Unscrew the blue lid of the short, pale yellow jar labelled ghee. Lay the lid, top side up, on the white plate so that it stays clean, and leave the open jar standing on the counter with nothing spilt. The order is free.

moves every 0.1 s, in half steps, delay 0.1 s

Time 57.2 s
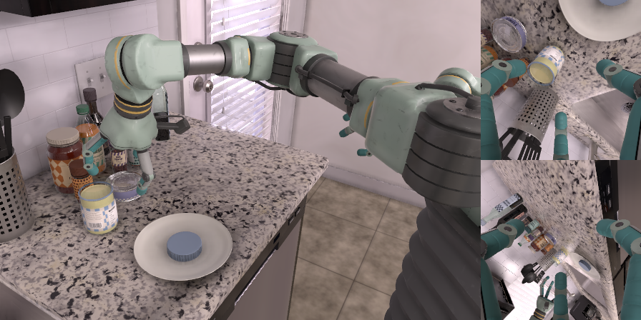C531 R573607467424560524503540408093t500445646i547527647m453527647e687582441 L449599406475594523568534435092t500554647i546473646m453473646e524550425

hold
hold
hold
hold
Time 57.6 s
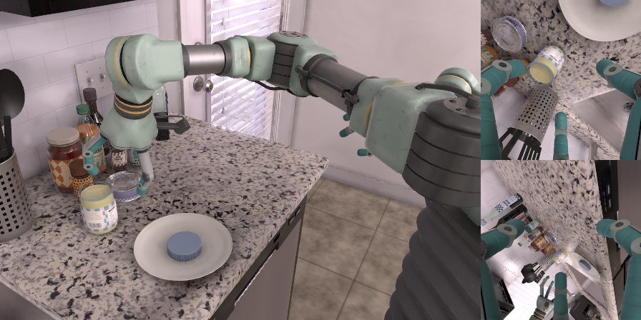C531 R573607467424560524503540408093t500445646i547527647m453527647e687582441 L449599406475594523568534435092t500554647i546473646m453473646e524550425

hold
hold
hold
hold
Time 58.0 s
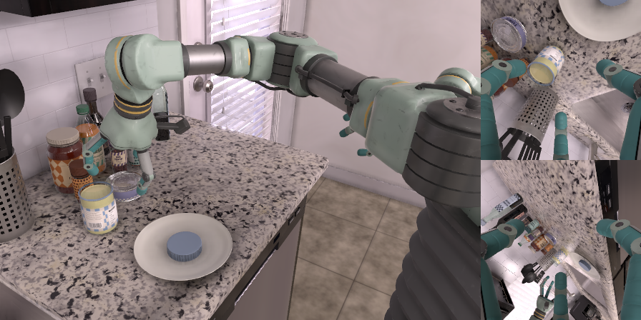C531 R573607467424560524503540408093t500445646i547527647m453527647e687582441 L449599406475594523568534435092t500554647i546473646m453473646e524550425

done
